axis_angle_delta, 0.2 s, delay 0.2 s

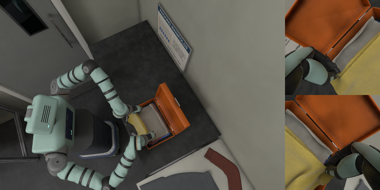R 603 -126 168, -7 -3 -100, 93 37 -8, 0, tips 12 37 104, 19 46 106, 3 45 106. L 538 41 168, -6 -2 -100, -93 -36 6, 0, tips 8 -40 101, 18 -43 104, 4 -53 104. Base. Camera 627 -246 1319, -3 33 -94, 99 -10 -7

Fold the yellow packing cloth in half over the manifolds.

right position: 1.7 0.7 -0.7; rotation: -0.39 0.46 -0.79 0.6; thumb: 0.2 1.1 -0.4; index: -0.2 -1.1 -0.4; middle: 0.0 -0.5 -0.2
left position: 1.7 0.7 -0.7; rotation: -0.32 0.95 0.00 1.0; thumb: 0.8 -1.9 -1.0; index: -0.1 1.3 -0.8; middle: 0.0 0.8 -0.3
base: 0.0 0.0 0.0
